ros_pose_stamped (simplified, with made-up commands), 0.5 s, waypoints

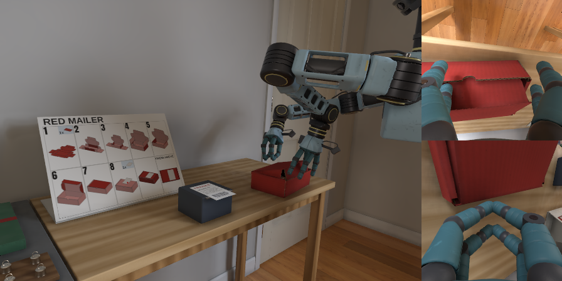R 535 -23 87, -14 59 -80, 8 81 58, 0, tips 19 -3 130, 19 6 131, -19 6 130, -19 -3 130. L 345 79 85, 20 14 -97, -5 99 13, 112, tips 19 66 131, 19 -65 131, -19 -67 131, -19 66 131. Base. Camera -44 1030 361, 64 -74 -18, -75 -66 4
right_pose: {position: {x: 0.5347, y: -0.0235, z: 0.0872}, orientation: {x: -0.014, y: -0.948, z: -0.309, w: 0.078}}
right_gripper: {position: 0.0000}
right_thumb: {thumb_x: 0.0191, thumb_y: -0.0031, thumb_z: 0.1303}
right_index: {index_x: 0.0186, index_y: 0.0065, index_z: 0.1307}
right_middle: {middle_x: -0.0186, middle_y: 0.0065, middle_z: 0.1301}
right_ring: {ring_x: -0.0186, ring_y: -0.0032, ring_z: 0.1301}
left_pose: {position: {x: 0.3445, y: 0.0791, z: 0.0852}, orientation: {x: -0.017, y: 0.992, z: 0.069, w: 0.104}}
left_gripper: {position: 0.1117}
left_thumb: {thumb_x: 0.0188, thumb_y: 0.0662, thumb_z: 0.1307}
left_index: {index_x: 0.0186, index_y: -0.0654, index_z: 0.1310}
left_middle: {middle_x: -0.0186, middle_y: -0.0666, middle_z: 0.1312}
left_ring: {ring_x: -0.0186, ring_y: 0.0659, ring_z: 0.1310}
base: {forward: 0.0000, left: 0.0000, turn_left: 0.000}

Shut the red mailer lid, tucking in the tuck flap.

right_pose: {position: {x: 0.4338, y: -0.0191, z: 0.1157}, orientation: {x: 0.011, y: -0.976, z: -0.216, w: 0.009}}
right_thumb: {thumb_x: 0.0190, thumb_y: 0.0179, thumb_z: 0.1173}
right_index: {index_x: 0.0186, index_y: -0.0249, index_z: 0.1090}
right_middle: {middle_x: -0.0186, middle_y: -0.0235, middle_z: 0.1095}
right_ring: {ring_x: -0.0186, ring_y: 0.0265, ring_z: 0.1085}
left_pose: {position: {x: 0.3434, y: 0.0790, z: 0.0853}, orientation: {x: -0.018, y: 0.992, z: 0.070, w: 0.104}}
left_thumb: {thumb_x: 0.0188, thumb_y: 0.0663, thumb_z: 0.1306}
left_index: {index_x: 0.0186, index_y: -0.0661, index_z: 0.1314}
left_middle: {middle_x: -0.0186, middle_y: -0.0660, middle_z: 0.1312}
left_ring: {ring_x: -0.0186, ring_y: 0.0658, ring_z: 0.1317}
base: {forward: 0.0001, left: 0.0002, turn_left: 0.000}
